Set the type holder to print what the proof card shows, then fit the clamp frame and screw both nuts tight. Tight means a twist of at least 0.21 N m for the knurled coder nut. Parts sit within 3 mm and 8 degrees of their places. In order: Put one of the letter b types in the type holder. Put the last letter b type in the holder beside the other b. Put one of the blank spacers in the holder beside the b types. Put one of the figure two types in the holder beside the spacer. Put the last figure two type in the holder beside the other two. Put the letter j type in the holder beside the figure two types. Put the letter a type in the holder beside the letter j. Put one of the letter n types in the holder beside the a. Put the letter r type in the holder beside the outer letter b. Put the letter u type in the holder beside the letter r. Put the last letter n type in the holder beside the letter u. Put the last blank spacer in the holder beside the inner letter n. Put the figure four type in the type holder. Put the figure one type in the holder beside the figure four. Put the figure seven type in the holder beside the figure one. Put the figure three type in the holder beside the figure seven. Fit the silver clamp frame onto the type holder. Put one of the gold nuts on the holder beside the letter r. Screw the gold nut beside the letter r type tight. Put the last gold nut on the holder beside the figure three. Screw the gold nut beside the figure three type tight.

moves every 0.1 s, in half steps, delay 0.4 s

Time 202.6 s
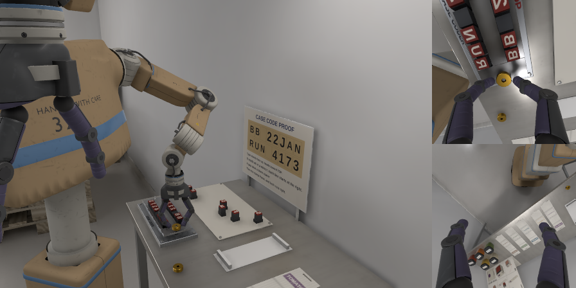C517 R461535323500600500527500596126t500426646i500574647e405461321 L468641484500600500590500544032t500524646i500476647e487550530

L498498500500384500500
L498498500500384500500
L498498500500382500500
L498496502500382500500e498502502
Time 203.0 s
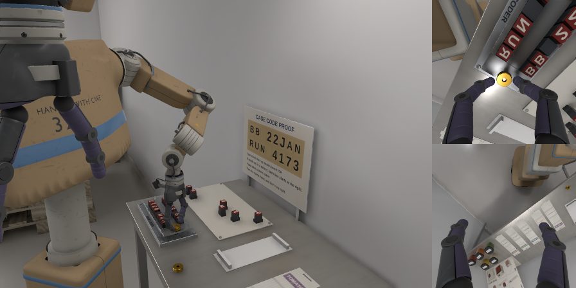C517 R461535323500600500527500596126t500426646i500574647e405461321 L468641484500600500535500594032t500524646i500476647e485552531

L498498502500386500500e506492497
L498498500500390500500
L498502500500408500500
L498506500500436500500
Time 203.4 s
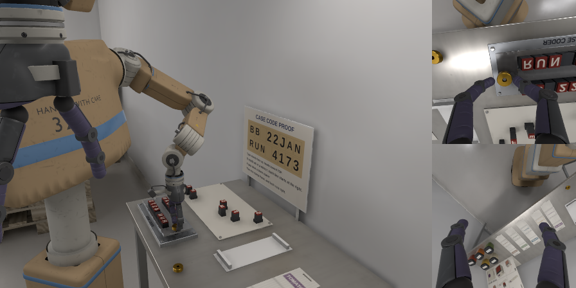C517 R461535323500600500527500596126t500426646i500574647e405461321 L468641484500600500450500587032t500524646i500476647e484553532

L498506500500466500500
L498500500500490498500
hold
hold
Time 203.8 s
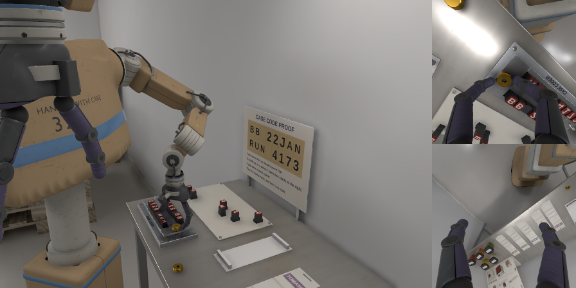C517 R461535323500600500527500596126t500426646i500574647e405461321 L468642484500600500404499526032t500524646i500476647e483554532

hold
hold
L498500502
hold
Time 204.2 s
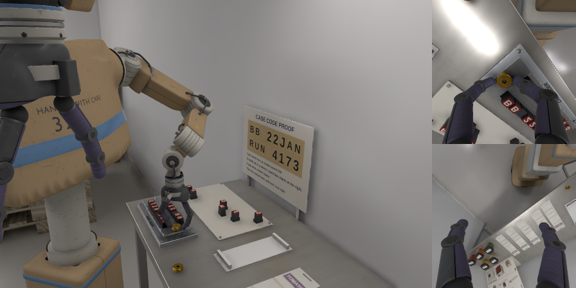C517 R461535323500600500527500596126t500426646i500574647e405461321 L468643484500600500402500522032t500524646i500476647e483554532

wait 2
Lt500496500i500505500
hold
Lt500496500i500505500
Lt500499500i500503499
Lt500495498i500508497
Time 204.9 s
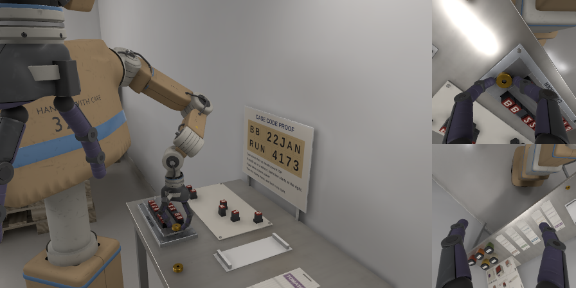C517 R461535323500600500527500596126t500426646i500574647e405461321 L468643484500600500402500522031t500524646i500476647e483554532

Lt500491497i500514495
L498498500498524500500t500490497i500515495e506492497
L498498500498568500500t500490497
L498496500500600500500
L498496500500610500500
L498498500500612500500
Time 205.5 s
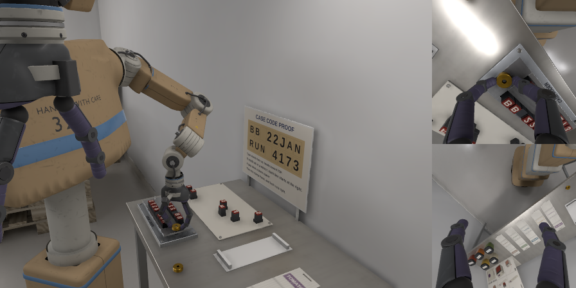C517 R461535323500600500527500596126t500426646i500574647e405461321 L468643484500600500403500524025t500522646i500480646e483554532

L498498500500610500500e513488491
L498496500500610500500
L498496500500610500500
L498498500500614500500
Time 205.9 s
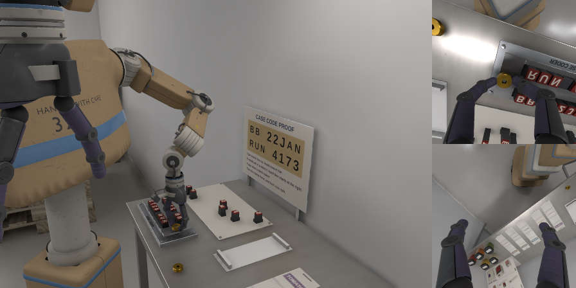C517 R461535323500600500527500596126t500426646i500574647e405461321 L468643484500600500444500583024t500521646i500480646e485552531

L498498502500612498500e510486490
L498496502500610498500
L498496500500612500500
L498498500500612500500
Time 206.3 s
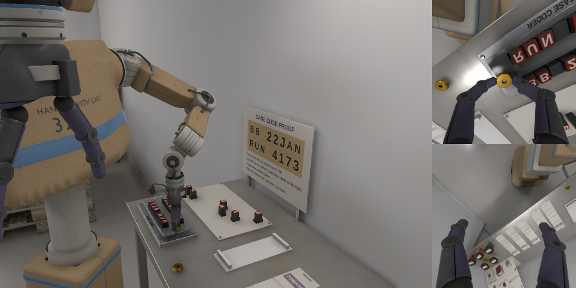C517 R461535323500600500527500596126t500426646i500574647e405461321 L468643484499600500524500597024t500521646i500480646e487550530

L498496500500610500500
L498496500500610500500e512486487
L498498500500612500500
L500496502500612498500
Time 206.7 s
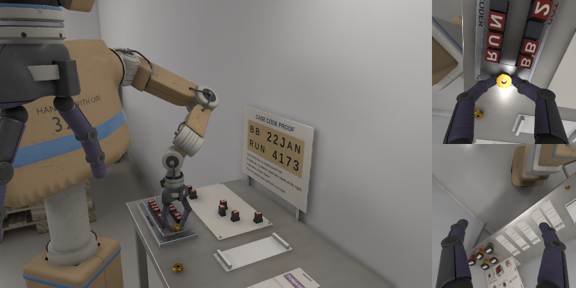C517 R461535323500600500527500596126t500426646i500574647e405461321 L468643484500600500588500547024t500521646i500480647e489548528

L498496502500612498500
L498496500500610500500e512486487
L498498500500612500500
L500498500500614500500
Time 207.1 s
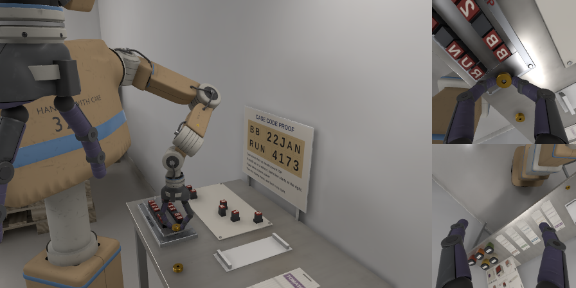C517 R461535323500600500527500596126t500426646i500574647e405461321 L468643484499600500594501465024t500521646i500480647e491545526

L498496500500610500500
L498496500498610500500e500496502
L498496500498612500500
L498496500500612500500
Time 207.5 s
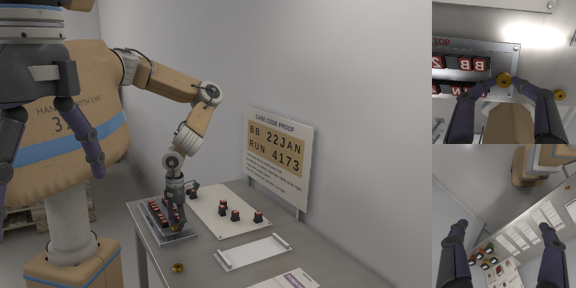C517 R461535323500600500527500596126t500426646i500574647e405461321 L468643484500600500537500407024t500521646i500480647e493543524

L498496500500610498500e500500502
L498496500498612500500
L498496500500612500500
L498496500500588500500
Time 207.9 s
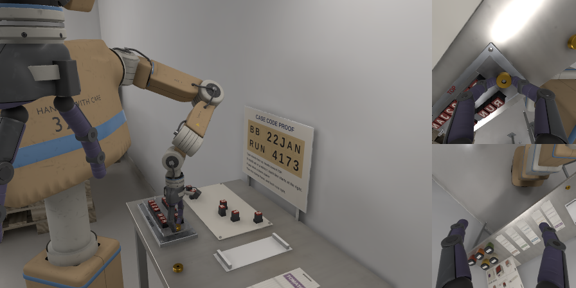C517 R461535323500600500527500596126t500426646i500574647e405461321 L468643484500600500456500410024t500521646i500480647e493542522

L498496500500542500500
hold
hold
hold
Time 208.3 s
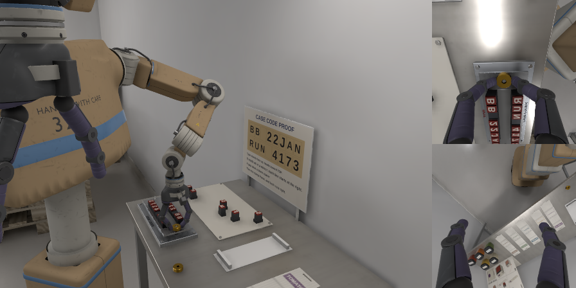C517 R461534323500600500527500596126t500426646i500574647e405461321 L468643484500600500405500470024t500521646i500480647e494542522

hold
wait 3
L498490500t500495499i500508498
L498486500500494500500t500501500i500501500
L498488500500454500500t500502500i500498500
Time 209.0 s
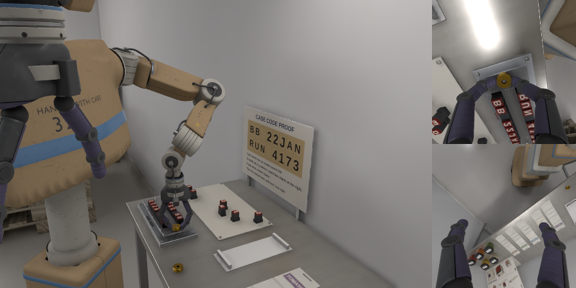C517 R461535323500600500527500596126t500426646i500574647e405461321 L468643484500600500402500480024t500521646i500480647e494542522

L498494500500410500500t500504500i500496500
L498498502500392500500t500503500
L498498502500390500500
L498498502500388500500
L498498500500386500500e495508505
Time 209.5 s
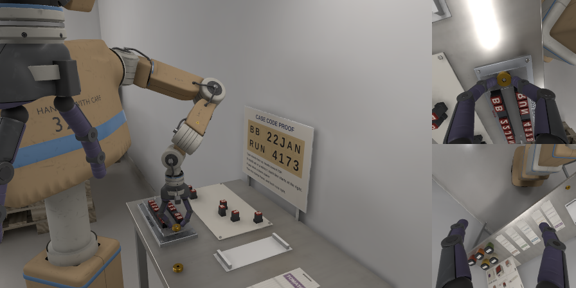C517 R461535323500600500527500596126t500426646i500574647e405461321 L468641484500600500410500457026t500522646i500479647e493542523

L498500500500388500500
L498498500500388500500
L498498502502388500500
L498498500502386500500
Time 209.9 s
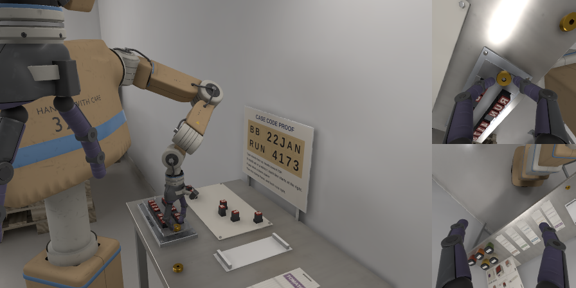C517 R461535323500600500527500596126t500426646i500574647e405461321 L468641484500600500462499407032t500525646i500476647e492544526

L500498500500386500500e494506503
L498498500500388500500
L498498500500388500500
L498498500500388500500
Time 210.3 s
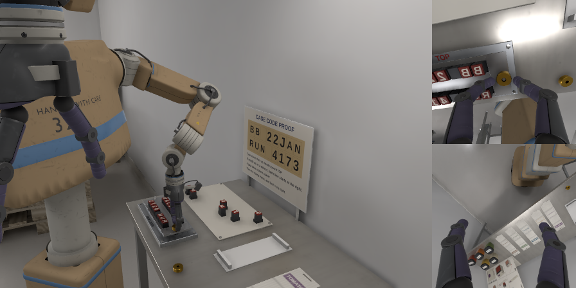C517 R461535323500600500527500596126t500426646i500574647e405461321 L468641484500600500553500416032t500525646i500476647e490547527

L498498502500388500500
L498498502500388500500e494504503
L498498500500386500500
L498498500500386500500
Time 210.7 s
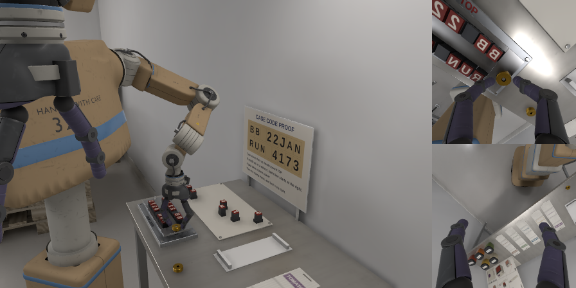C517 R461535323500600500527500596126t500426646i500574647e405461321 L468641484500600500599500484032t500525646i500476647e488548529

L496498501500386500500
L498498500500388500500
L498498500500386500500
L498498500500392500500e498504500
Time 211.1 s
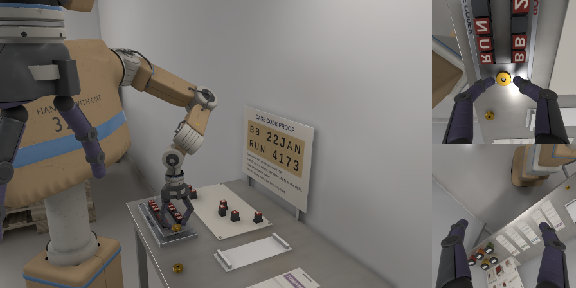C517 R461535323500600500527500596126t500426646i500574647e405461321 L469641484500600500577500564032t500525646i500476647e486550531

L498502500500410500500
L498506500500436500500
L498504502500466500500
L498500502500488500500
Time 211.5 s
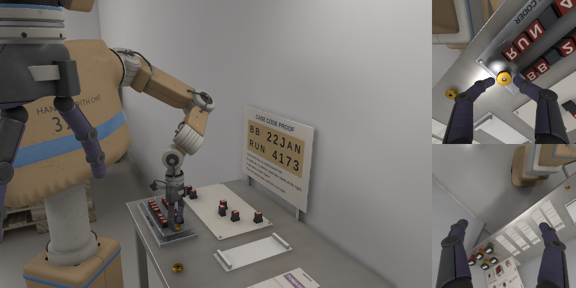C517 R461535323500600500527500596126t500426646i500574647e405461321 L468641484500600500504500600032t500525646i500476647e485552531

hold
hold
Lt500495500i500506500
hold
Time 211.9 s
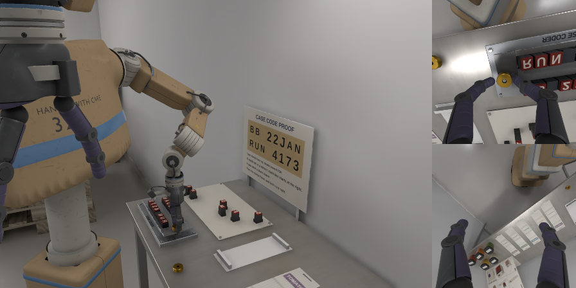C517 R461535323500600500527500596126t500426646i500574647e405461321 L469643484500600500464500593032t500525646i500476647e484553532

Lt500495500i500506500
Lt500498499i500504498
Lt500494498i500510497
Lt500490496i500515494
L498498500500508500500i500515494
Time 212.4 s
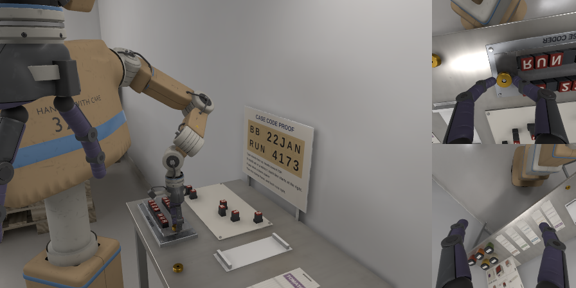C517 R461535323500600500527500596126t500426646i500574647e405461321 L468643484500600500464500593026t500522647i500479647e484553532

L498498500500550500500t500489496i500516494
L496498501500594500500i500515495
L496498501500612500500t500490497i500514495
L498498500500616500500i500515495e513486493
L498498500500616500500
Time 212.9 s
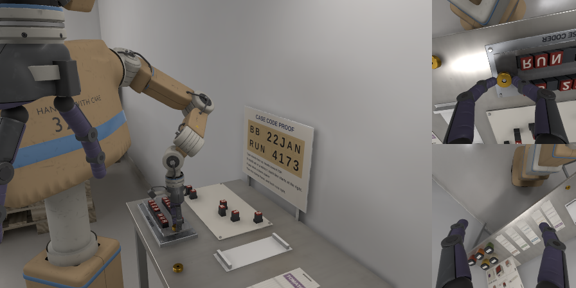C517 R461535323500600500527500596126t500426646i500574647e405461321 L469643484500600500479500598024t500521646i500480647e484553531

L498498500500618500500
L498498502500618500500t500489497
L498498502500616500500
L498498502500620500500e513486491
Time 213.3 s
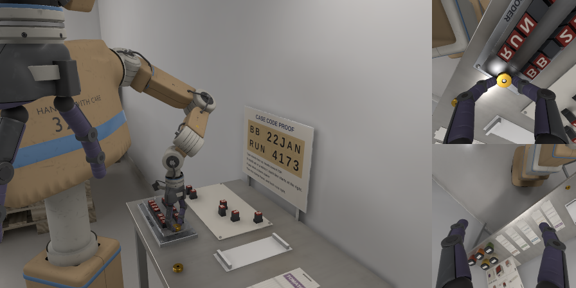C517 R461535323500600500527500596126t500426646i500574647e405461321 L468643484500600500560500580024t500521646i500480647e486551530

L498498500500620500500
L498498500500618500500
L498498502498618500500
L498498502498616500500e511484492
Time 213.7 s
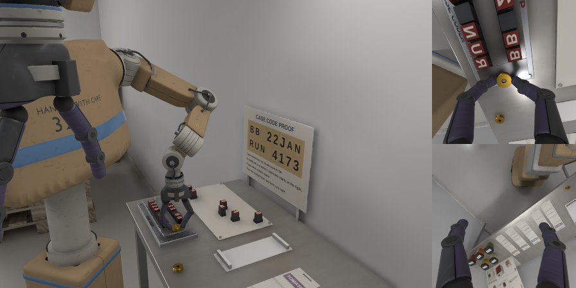C517 R461535323500600500527500596126t500426646i500574647e405461321 L468643484500600500600500504024t500521646i500480647e488549529

L498498502500616498500
L498496500500616498500
L500496500500618500500
L500498500500618500500
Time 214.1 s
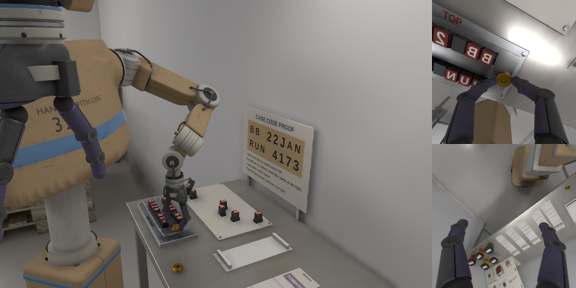C517 R461535323500600500527500596126t500426646i500574647e405461321 L468643484499600500574500433024t500521646i500480647e489547528

L500498500500616500500
L498498500500614500500e511484486
L498498500500608500500
L498496500500568500500
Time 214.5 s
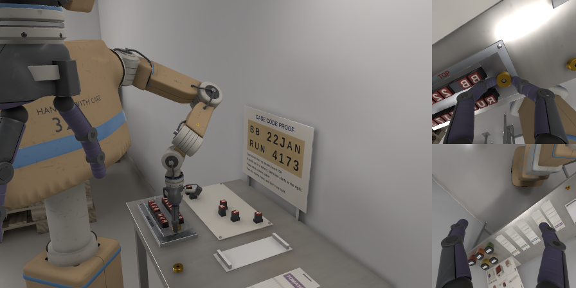C517 R461535323500600500527500596126t500426646i500574647e405461321 L468643484500600500484500401024t500521646i500480647e492544525

hold
L498498500498504500500
hold
hold
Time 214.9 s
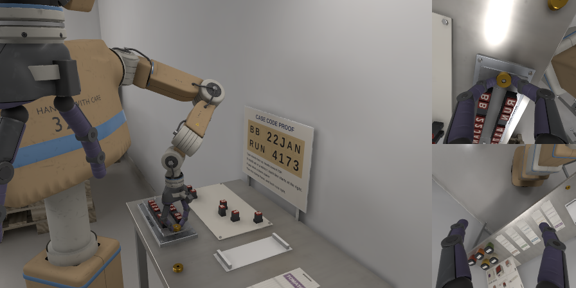C517 R461535323500600500527500596126t500426646i500574647e405461321 L468643484500600500423500437024t500521646i500480647e494542522

Lt500493497i500512496
Lt500498499i500504499
Lt500501500i500499500
Lt500503500i500497500
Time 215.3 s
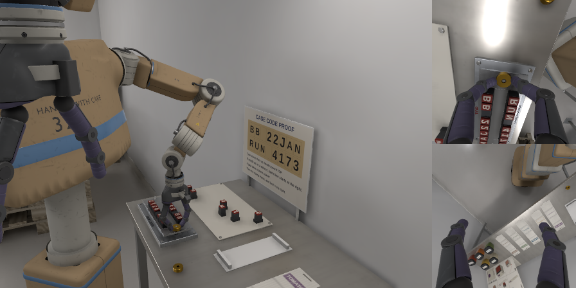C517 R461535323500600500527500596126t500426646i500574647e405461321 L468643484500600499422499438026t500522646i500479647e493542523

Lt500505500i500495500
Lt500507500i500493500
Lt500504500i500495500
hold
L498494500
L500480498500496500500
L500468492500488500500
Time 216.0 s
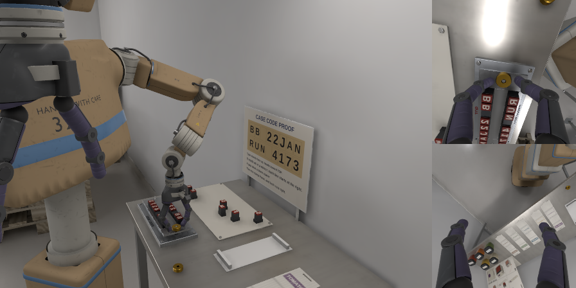C517 R461535323500600500527500596126t500426646i500574647e405461321 L468643484500600499422499438039t500528646i500472647e493542523

L502474469502454500500i500501500
L506486446502420500500
L506492438500400500500
L505496442500394500500
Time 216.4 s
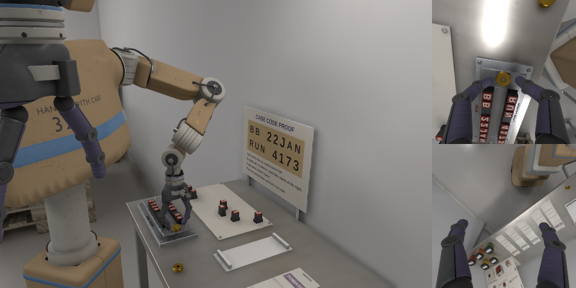C517 R461535323500600500527500596126t500426646i500574647e405461321 L469639483500600499424499435040t500528646i500471647e494540522

L504498448500390500500e502510449
L503498453500392500500
L503498455500394500500
L503498455500394500500
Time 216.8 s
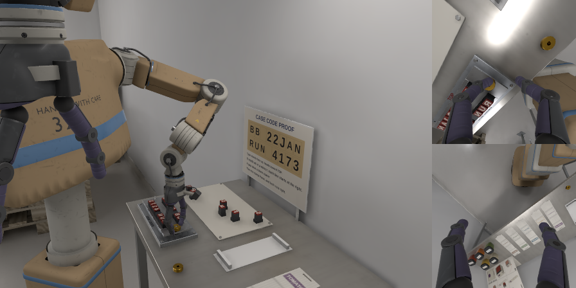C517 R461535323500600500527500596126t500426646i500574647e405461321 L470637472500600500473500404039t500528646i500472647e496541514

L505498452500392500500e495506456
L504498450500394500500e499496451
L506502446500392500500
L504508446500394500500e490506451
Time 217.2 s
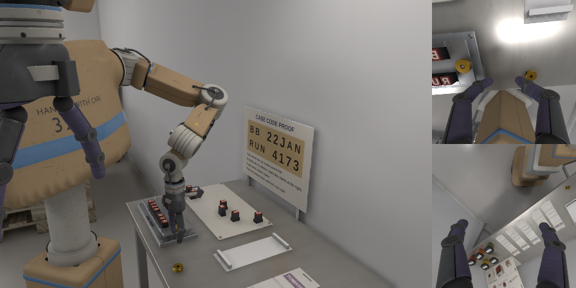C517 R461535323500600500527500596126t500426646i500574647e405461321 L472638460499600500559500419039t500528646i500472647e496545502

L502518457500408500500e488510458
L504528469500428498500e484522472
L501528484500458498500
L499520496
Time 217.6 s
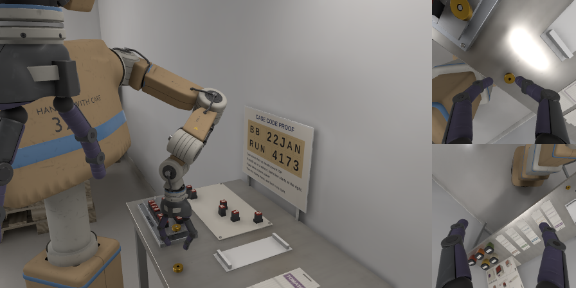C517 R461535323500600500527500596126t500426646i500574647e405461321 L473639449499600500599501486039t500528646i500472647e494546491

L498510502498498498500
hold
L499498504500500500500
hold
